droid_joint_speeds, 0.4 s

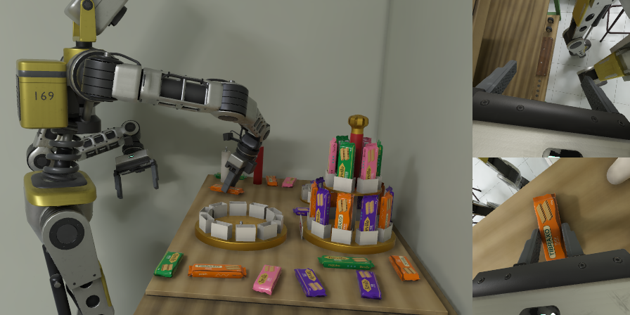R joints 82 14 -108 64 -62 66 -89, 467 -10 882, -27 32 -91, 77 64 0, 35. L joints -25 7 1 134 48 -105 71, 211 113 859, -5 -62 -78, -82 47 -32, 110. Torso joints 469. Base. Camera -166 -1388 1292, 42 88 -20, 91 -42 4

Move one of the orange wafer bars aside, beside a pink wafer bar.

[0.34, 0.49, -0.10, 0.76, -0.09, -0.20, 0.76, 0.70, 0.00, 0.00, 0.00, 0.00, 0.00, 0.00, 0.00, 0.00, 0.001, 0.000, 0.000, 0.000]
